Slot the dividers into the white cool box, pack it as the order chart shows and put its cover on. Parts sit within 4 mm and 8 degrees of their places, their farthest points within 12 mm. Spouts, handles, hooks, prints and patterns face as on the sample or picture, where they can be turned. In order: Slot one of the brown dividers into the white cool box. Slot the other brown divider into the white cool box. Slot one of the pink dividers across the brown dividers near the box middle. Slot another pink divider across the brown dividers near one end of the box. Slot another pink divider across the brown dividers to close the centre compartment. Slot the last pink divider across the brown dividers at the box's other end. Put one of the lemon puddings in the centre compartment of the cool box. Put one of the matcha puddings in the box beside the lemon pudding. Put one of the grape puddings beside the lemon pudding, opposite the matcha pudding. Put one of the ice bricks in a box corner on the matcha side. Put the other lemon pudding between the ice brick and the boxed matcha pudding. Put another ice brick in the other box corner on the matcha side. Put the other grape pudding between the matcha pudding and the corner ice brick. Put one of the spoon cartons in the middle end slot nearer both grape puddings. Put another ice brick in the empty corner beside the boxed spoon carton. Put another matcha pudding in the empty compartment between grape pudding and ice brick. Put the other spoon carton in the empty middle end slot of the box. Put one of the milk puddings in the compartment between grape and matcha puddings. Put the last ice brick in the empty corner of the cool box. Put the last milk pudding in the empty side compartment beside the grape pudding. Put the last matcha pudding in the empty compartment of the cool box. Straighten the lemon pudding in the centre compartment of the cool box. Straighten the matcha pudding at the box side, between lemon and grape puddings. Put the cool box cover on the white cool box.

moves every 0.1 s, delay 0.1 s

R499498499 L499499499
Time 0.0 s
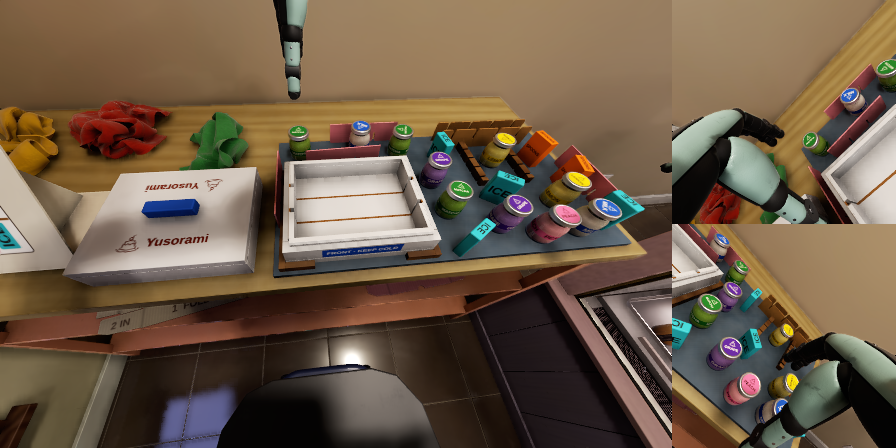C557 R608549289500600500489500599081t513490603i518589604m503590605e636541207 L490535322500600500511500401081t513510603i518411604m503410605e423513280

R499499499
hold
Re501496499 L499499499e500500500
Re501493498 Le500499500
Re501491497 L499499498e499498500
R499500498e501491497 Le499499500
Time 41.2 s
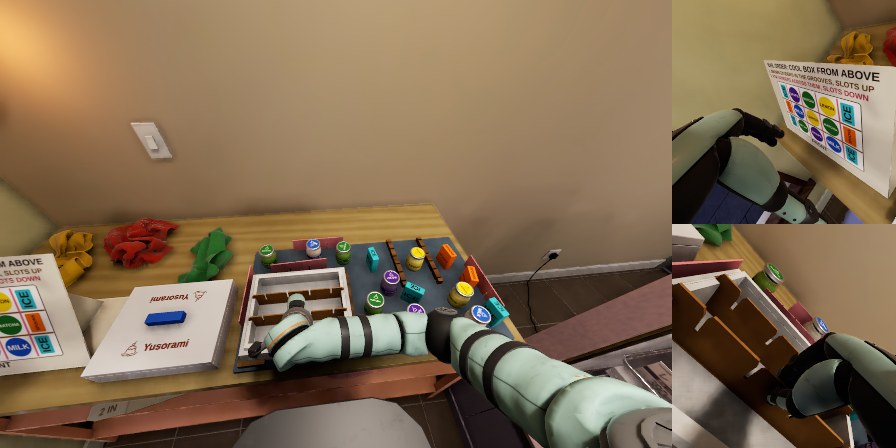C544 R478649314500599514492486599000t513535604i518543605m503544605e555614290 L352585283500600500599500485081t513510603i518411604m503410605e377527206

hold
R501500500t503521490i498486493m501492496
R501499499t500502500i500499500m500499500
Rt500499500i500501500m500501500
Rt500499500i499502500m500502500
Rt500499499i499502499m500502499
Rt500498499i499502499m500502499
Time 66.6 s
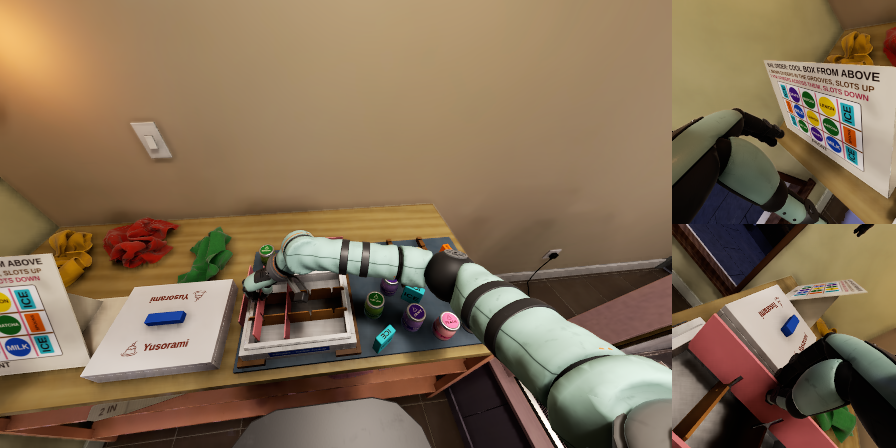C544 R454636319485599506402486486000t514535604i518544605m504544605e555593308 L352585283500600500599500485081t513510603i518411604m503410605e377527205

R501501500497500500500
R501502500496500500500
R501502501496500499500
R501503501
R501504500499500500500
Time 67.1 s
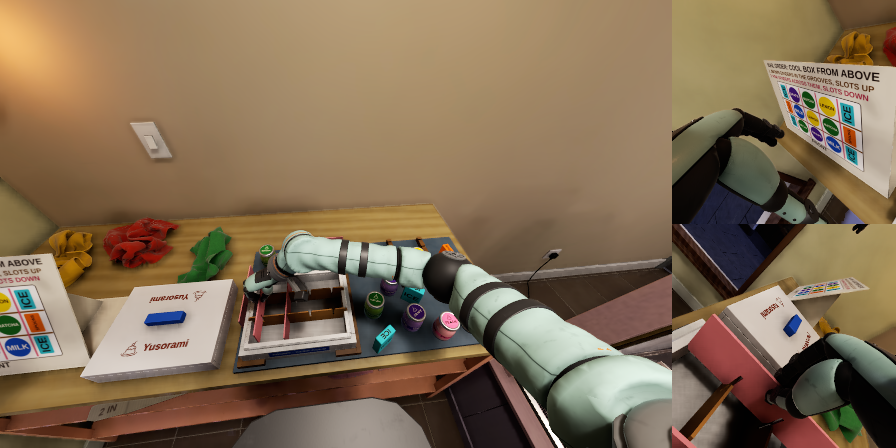C544 R454637319486599500402486487000t514535604i518544605m505544605e554593307 L352585283500600500599500485081t513510603i518411604m503410605e377527205

R501505500
R501505500
R501505499
R501505499
R501504499
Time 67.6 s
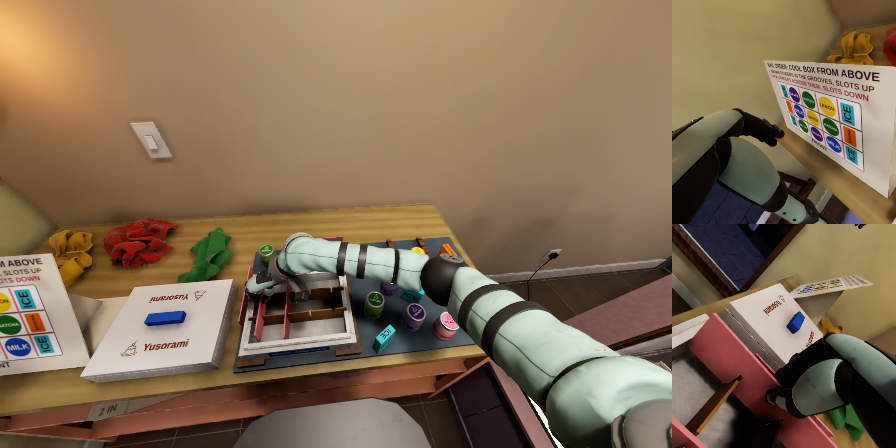C544 R454640319486599499402486487000t514535604i518544605m505544605e553594306 L352585283500600500599500485081t513510603i518411604m503410605e377527205

R501504499
R501505499
R501505499
R501504499m500486491
R501504499
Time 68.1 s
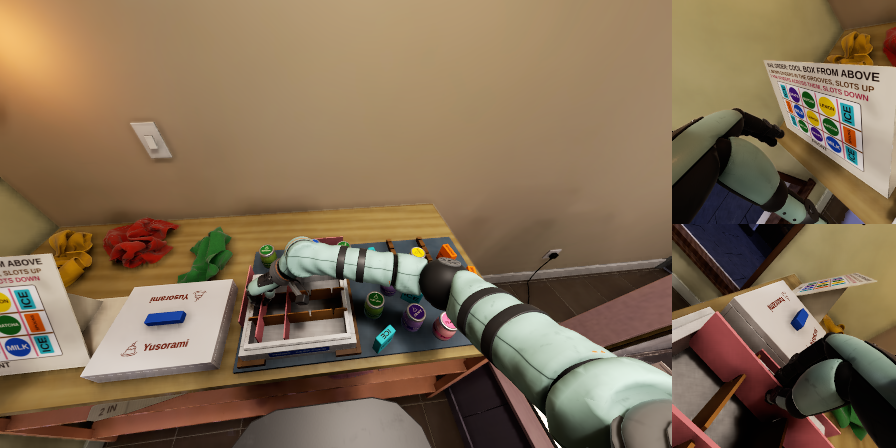C544 R454643319486599499402486487000t514535604i518544605m505544605e553596305 L352585283500600500599500485081t513510603i518411604m503410605e377527205

R501505499
R501505499m502487492
R501505499
R501504499
R501503500
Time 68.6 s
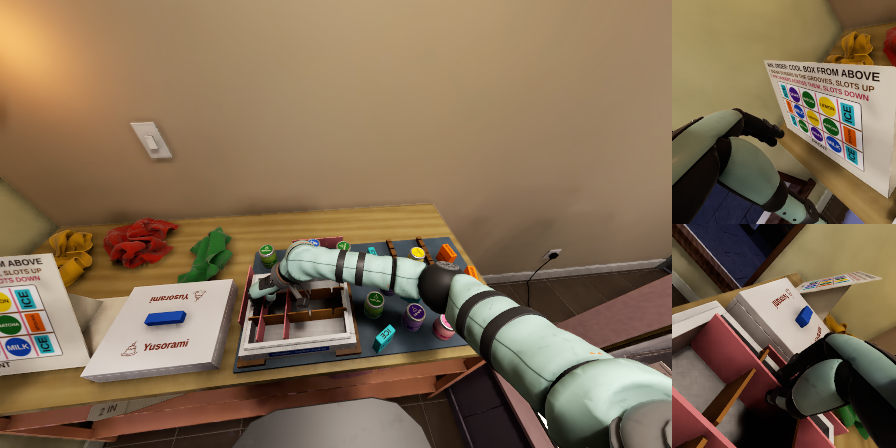C544 R454647319486599499402486487000t514535604i518544605m502544605e552598304 L352585283500600500599500485081t513510603i518411604m503410605e377527205

R501502500
R501501499
hold
hold
Rt502519492i499487494m502494497
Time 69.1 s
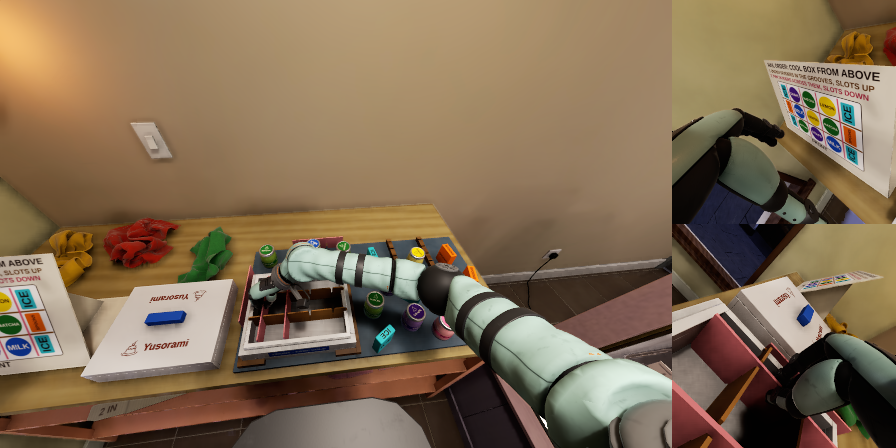C544 R454647320486599499402486487000t514535604i518544605m502543605e552598304 L352585283500600500599500485081t513510603i518411604m503410605e377527206

R501500499t500501500i500499500m500499500
Rt500499500i499501500m500501500
R501500499t500499500i499502500m499502500
Rt500499499i499502499m499502499
Rt500498499i500502499m499503499
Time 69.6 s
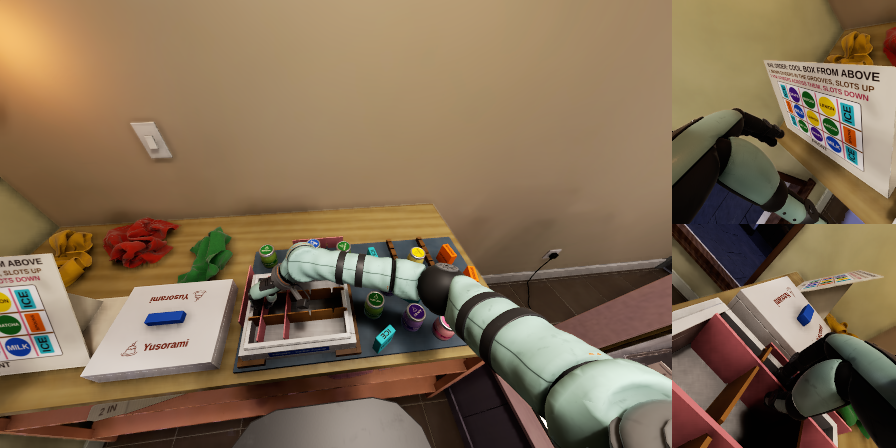C544 R454647319486599499402486487001t513532604i518546605m502546605e552598304 L352585283500600500599500485081t513510603i518411604m503410605e377527205

R501498499t500494500i500507500m500507500
R501496499t499493501m501506501
R501489499t499495501i500504501
R502481501500501499500m502502500
R506474509500507499500m501501500
